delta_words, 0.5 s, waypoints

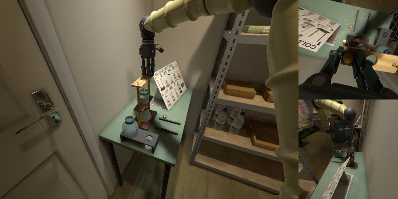R -5 249 690, 0 100 0, -48 1 -88, 38. Head -3 33. Camera 1274, 0 54 84, 100 0 0

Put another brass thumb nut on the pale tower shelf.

R right 44 up 12 near 9 ccw 10
